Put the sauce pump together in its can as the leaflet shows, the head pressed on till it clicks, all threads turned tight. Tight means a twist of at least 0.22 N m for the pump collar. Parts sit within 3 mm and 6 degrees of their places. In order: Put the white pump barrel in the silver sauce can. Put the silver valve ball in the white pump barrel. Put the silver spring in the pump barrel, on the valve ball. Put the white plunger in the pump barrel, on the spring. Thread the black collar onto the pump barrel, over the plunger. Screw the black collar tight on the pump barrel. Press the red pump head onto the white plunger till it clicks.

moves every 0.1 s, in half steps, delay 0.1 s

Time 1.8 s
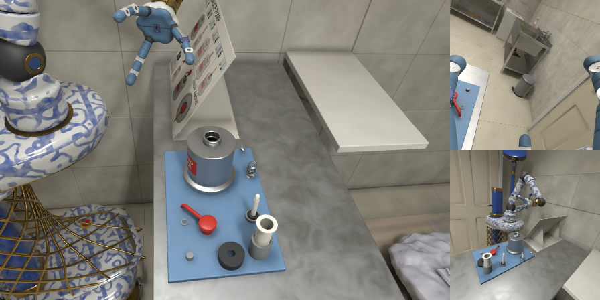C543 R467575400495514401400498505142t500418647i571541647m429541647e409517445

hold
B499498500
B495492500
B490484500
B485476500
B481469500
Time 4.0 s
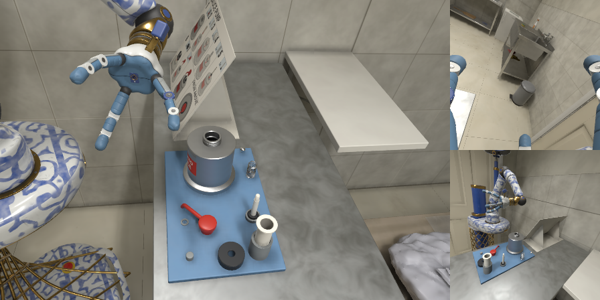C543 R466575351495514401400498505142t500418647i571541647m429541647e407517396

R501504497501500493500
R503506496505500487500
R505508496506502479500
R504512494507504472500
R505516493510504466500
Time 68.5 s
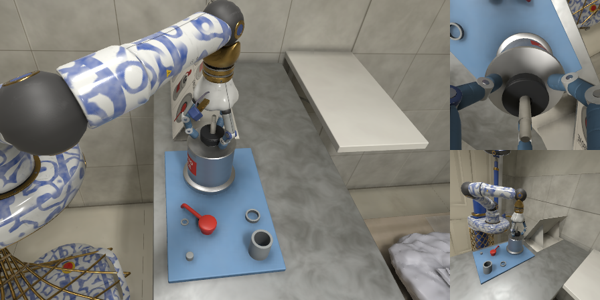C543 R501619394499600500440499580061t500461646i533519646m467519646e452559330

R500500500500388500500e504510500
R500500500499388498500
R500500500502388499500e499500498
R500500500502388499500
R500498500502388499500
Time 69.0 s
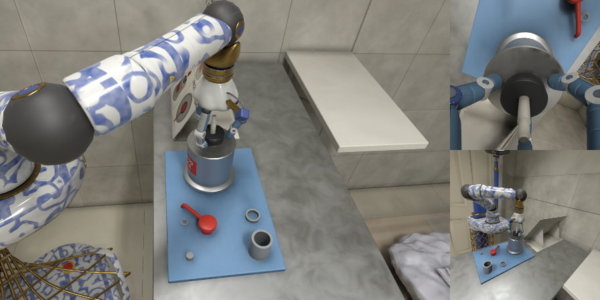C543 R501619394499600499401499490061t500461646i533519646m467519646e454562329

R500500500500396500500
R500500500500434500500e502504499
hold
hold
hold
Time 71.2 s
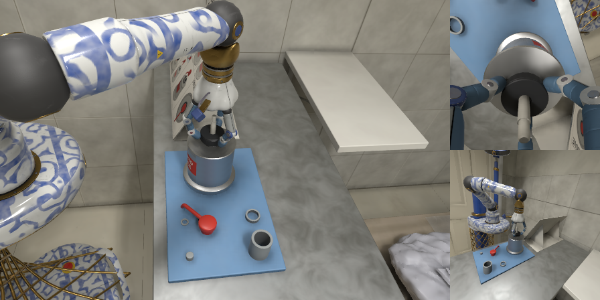C543 R501619394499600500442500582050t500467646i528517646m472517646e448549334

R502498499500612500500
R502498499500612500500
R502498499500612500500
R500498500500612500500
R500498500500612500500i487493495m510490495
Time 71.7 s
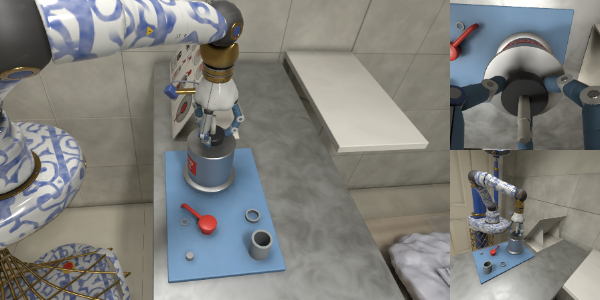C543 R501619394499600500540501592050t500467646i528516646m472517646e443540340

R502498499500612500500
R502498499500612500500
R500498500500610500500
R500498500500610500500
R500498500500612500500
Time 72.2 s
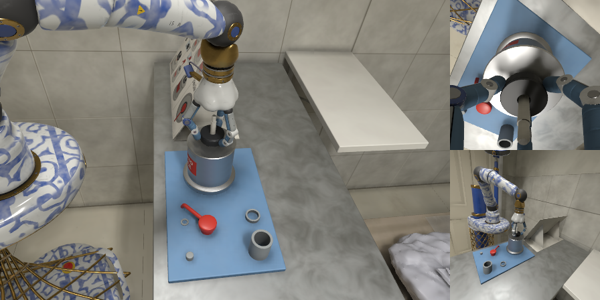C543 R501619394499600499599501514050t500466646i528516646m472516646e439532349

R500498500500612500500
R500496500500610500500i489493496m512493496
R500498500500610500500e493488512
R500498500502612499500e496494502
R500498500502612499500e498500496
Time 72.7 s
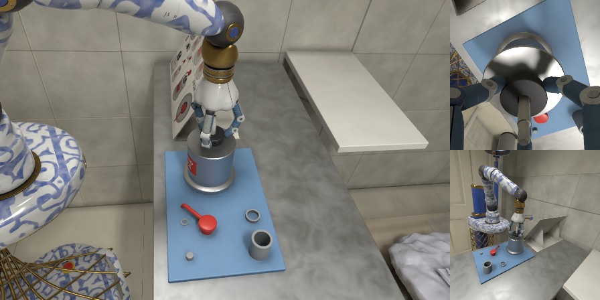C543 R501620394498600499564500423050t500466646i527516646m471516646e437528355

R500498500500612500500e497498504
R501498502500612500500e498498505
R501498502500612500500
R501498502500610500500
R501498502500604500500
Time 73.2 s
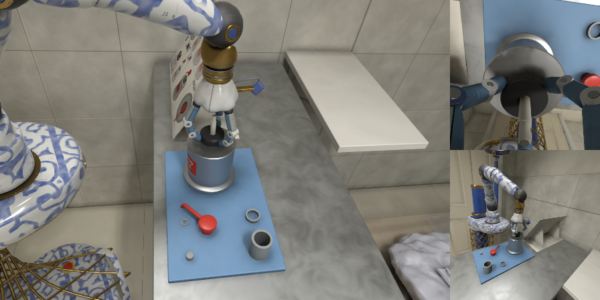C543 R501620394499600500467499406050t500467646i527517646m471517646e436528356

R500498500500596500500e483480548
R501496497502568499500e480480554
R502494499502532499500
hold
hold
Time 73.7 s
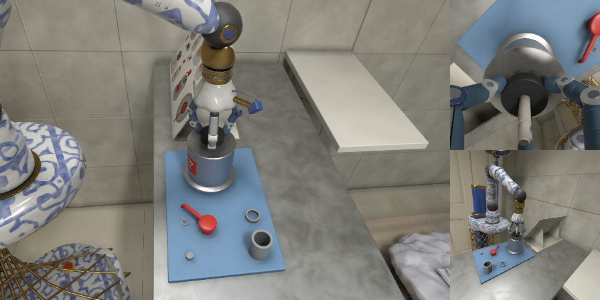C543 R501620394499600501414499449050t500467646i528517646m472517646e432524365

Ri490492496m511491496
Rt500504499i495496499m505496499
R502496499t500499500i499500500m500501500
Ri501501500m499500500
R501498502497492499500t500498500i501501500m499500500
R499502503497454499500t500498500i502501500m499500500e510508475
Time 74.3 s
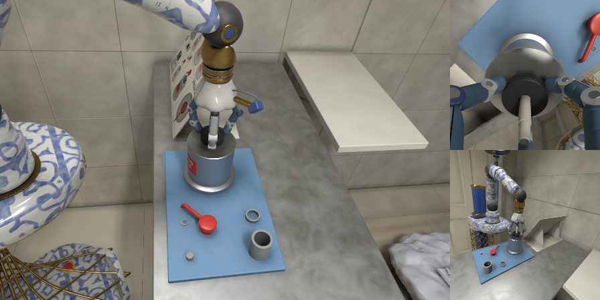C543 R501619394499600500414499448054t500466646i529518646m469519647e432524365

R499502503498414501500t500497500i503501500m498501500
R501500497500394500500e519522444
R500500500500390500500t500498500i502501500
R499500498500390500500i502500500m499500500
R500500500500388500500t500499500i502500500m499500500
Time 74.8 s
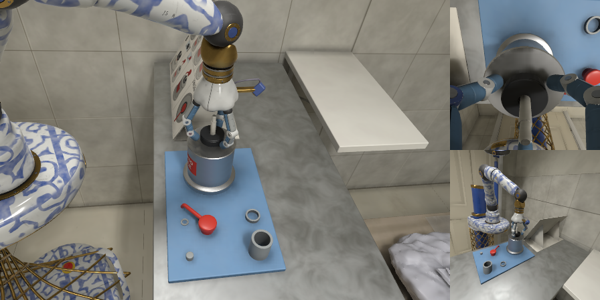C543 R501620394499600499470499405059t500462646i532519646m468519647e436528356

R500500500500388500500
R500500500500388500500
R500500500500390500500
R500500500500390500500
R499500498500390500500
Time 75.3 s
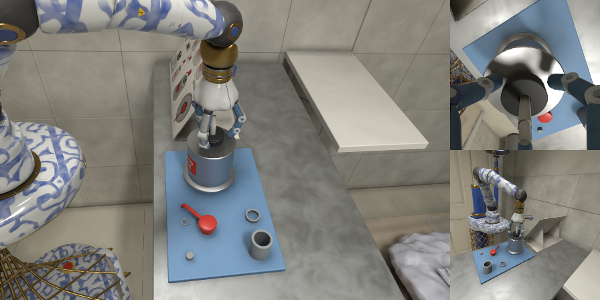C543 R501619394499600499573500432061t500461646i533519646m467519647e440534347

R497500499500388500500
R500500500500388500500e514524478
R500500500500390500500
R500500500498390501500
R500500500500390500500
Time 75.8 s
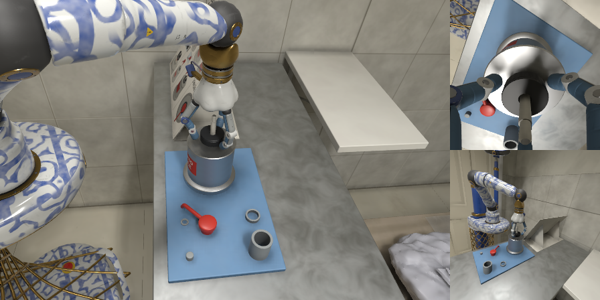C543 R501619394499600500596501527061t500461646i533519646m467519647e444541339

R500500500500388500500
R499502498500388500500
R499502498500388500500
R500500500500390500500
R498500501500390500500
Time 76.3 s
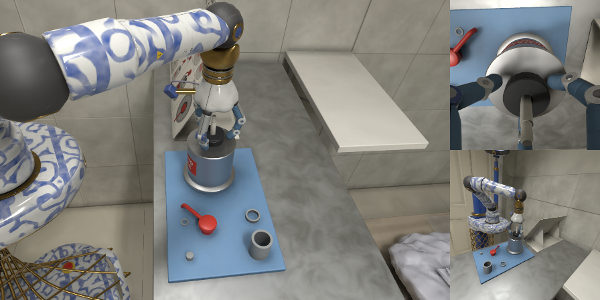C543 R501619394499600500527500596061t500461646i533519646m467519647e448550333

R498500501500388500500e518538487
R500500500500388500500
R500500500500388500500
R500500500499388498500e515536490
R500500500499388498500
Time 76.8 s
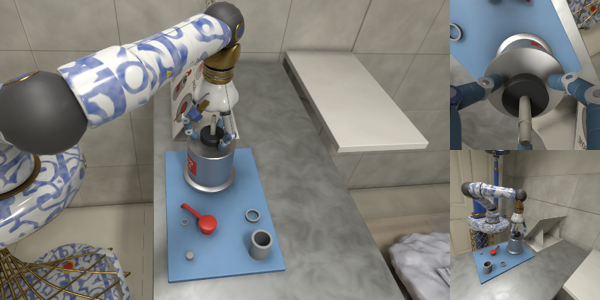C543 R501619394498600500432499573061t500461646i533519646m467519647e452559330

R500500500500388500500e504508498
R498500501500390500500e498498501
R498500501502388499500e496492500
R500500500502388499500
R500500500500388500500
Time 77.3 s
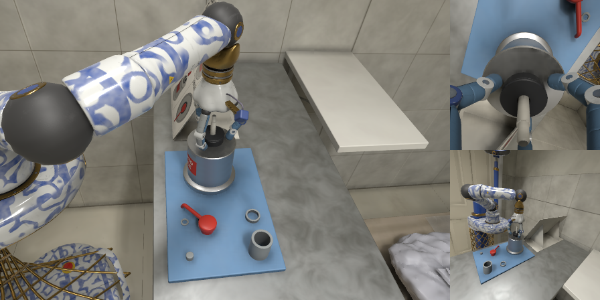C543 R501619394499600500402499480061t500461646i533519646m467519647e454562329

R500500500500396500500
R500500500500434500500
hold
R500500500500496500500
hold
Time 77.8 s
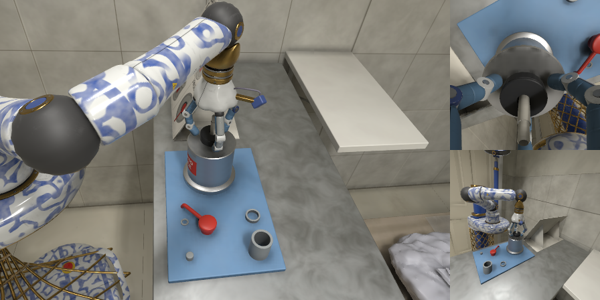C543 R501619394499600499431499428061t500461646i533519646m467519647e455566328

hold
Rt500502500i498499500m503498500
Rt500505500i496498500m505497500
R500498500500502500500
Rt500504500i496498500m504498500
Rt500501500i498499500m502499499
R500500500500508500500t500505498i494496498m508495497
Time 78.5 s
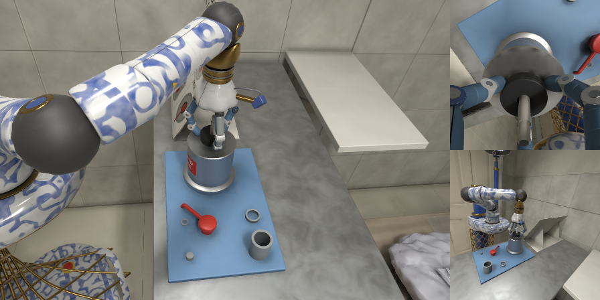C543 R501619394499600499430499429053t500465647i530517646m471517647e455566328

R500500500500544500500t500510497i489494496m513492495
R500500500500584500500t500511497i488493496m514491495e492482502
R500498500500604500500m513491495
R499498498500606500500
R502498499500608500500i489494496
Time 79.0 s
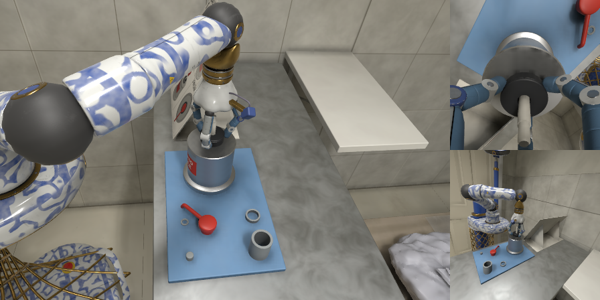C543 R501620395499600500402499481048t500467646i527516646m473517646e454562329

R502498499498608501500e489470510
R502500499498608501500
R501500497500608500500
R499498498500606500500
R501498497500606500500
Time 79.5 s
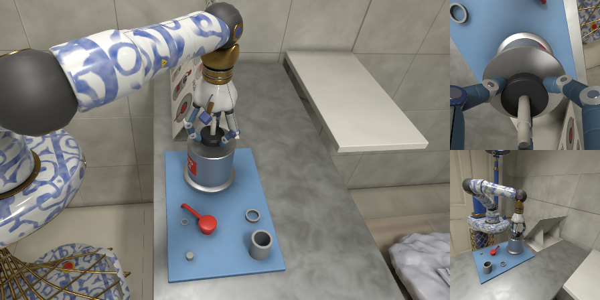C543 R501620395499600500430500571048t500468646i527516646m473517646e450554332

R502500499500608500500
R501500497500608500500t500509497i488494496m512490495
R502498499500608500500
R502498499500608500500
R502500499500606500500
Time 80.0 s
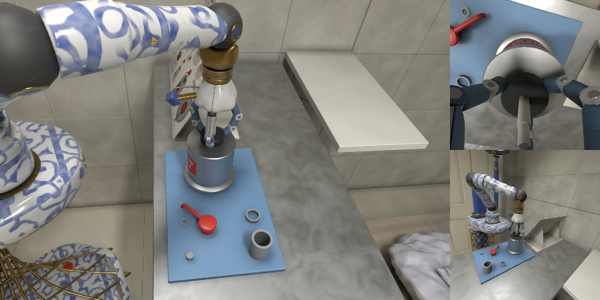C543 R501620394499600499510501599048t500468646i528516646m473517646e446544337

R502500499500606500500
R502498499500608500500
R499498498500608500500m511489496
R500498500500606500500
R500498500500606500500
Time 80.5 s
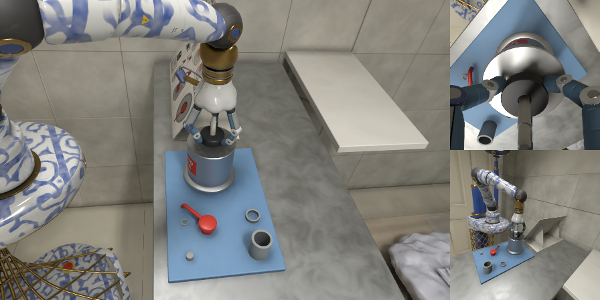C543 R501620394499600499593501538048t500467646i528516646m473516646e441536344

R500500500500606500500
R500500500500608500500
R500500500502606499500
R500500500502606499500
R500500500500606500500
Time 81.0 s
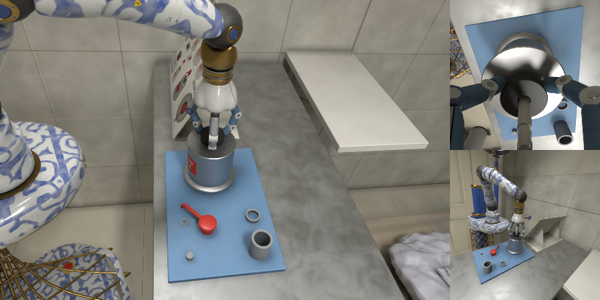C543 R501620394499600499583500444048t500467646i527516646m472516646e438530352

R500500500500608500500e494494514
R501500502500608500500e498500501
R500500500502604499500e500502496
R501500502502582499500
R501500502500560500500e499498503
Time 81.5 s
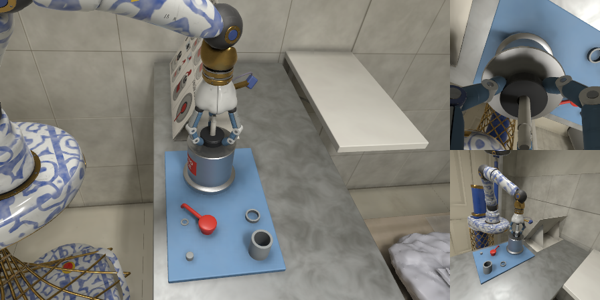C543 R501621394499600499502499400048t500467646i526516646m472515646e437529355

R501500502500550500500
R501500502502548499500i490493496m513491495
R501500502502548499500
R501500502500546500500
R502500504500546500500
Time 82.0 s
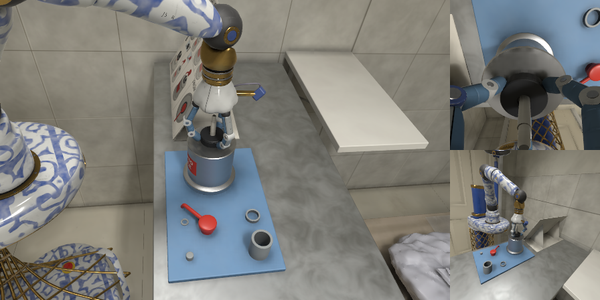C543 R501621394499600500457499410048t500467646i527516646m472516646e436528357

R501500502500548500500
R501500502500548500500
R503500501500548500500
R503500501499546498500e489488532
R503498501502538499500e483484546
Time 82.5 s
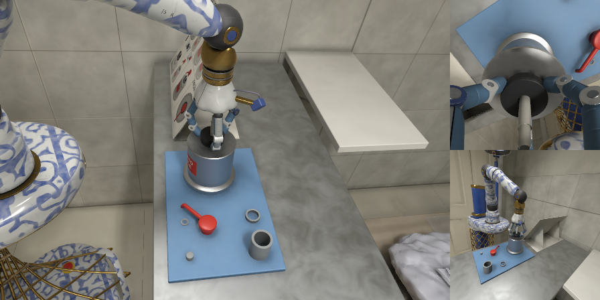C543 R501621394498600499423498436048t500467646i527516646m473517646e435526359

R503498501502522499500
Ri488495496m510488495
R502500499500500500500
hold
hold
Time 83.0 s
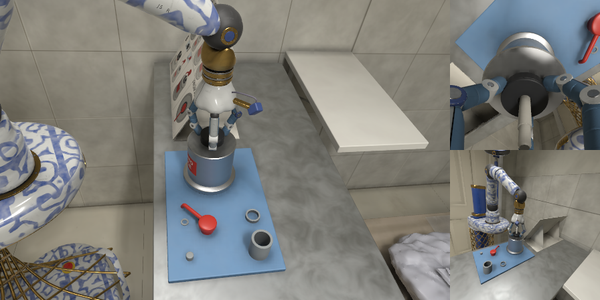C543 R501621394498600500415498447048t500467646i528515646m474518646e433524365

hold
Ri487496496m509487495
hold
hold
hold
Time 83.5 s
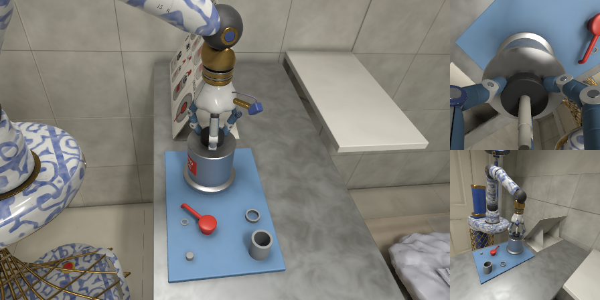C543 R501621394498600500415498447048t500467646i528515646m473517646e433525365

R501498497502504499500
Ri487497496m509486495
R501498497
R501498497500502500500
hold
hold
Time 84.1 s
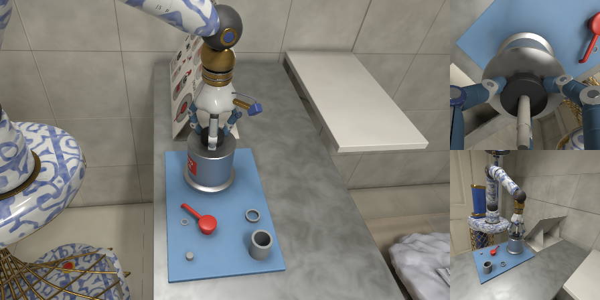C543 R501621394498600501414499448048t500467646i527515646m473516646e433524365

hold
hold
hold
hold
R501498497
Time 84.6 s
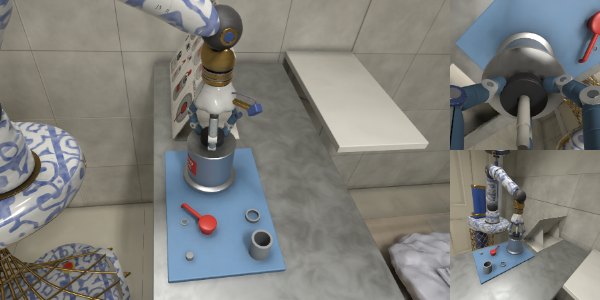C543 R501621394498600501414499449048t500467646i527515646m473516646e433524365

R500498496503502501500
hold
R501498497500502500500
Ri489498497m510487495
hold
